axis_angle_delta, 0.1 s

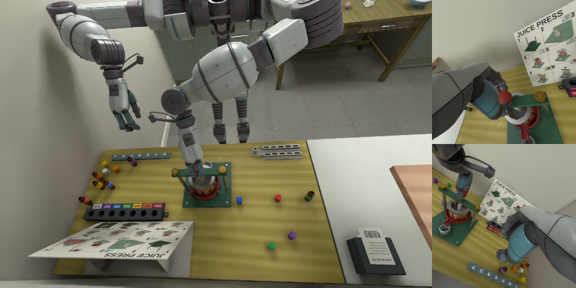R 539 -351 346, -1 0 -100, 100 -2 -1, 40, tips 21 28 153, 34 89 155, 9 88 154. L 707 -110 261, 0 0 -100, -94 -35 0, 38, tips 21 -32 153, 34 -90 154, 9 -90 154. Base. Camera 1045 53 899, -55 -11 -82, -2 99 -13

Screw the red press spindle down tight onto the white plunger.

right position: 0.0 -0.1 0.0; rotation: -0.93 0.26 -0.27 0.1; gripper: 4.1; thumb: 0.0 0.0 0.0; index: 0.1 0.0 0.0
left position: 0.0 0.1 0.1; rotation: -0.02 -0.01 -1.00 25.5; gripper: 2.3; thumb: 0.2 -2.1 -0.5; index: -0.1 1.0 -0.2; middle: 0.0 1.0 -0.3
base: 0.0 0.0 0.0
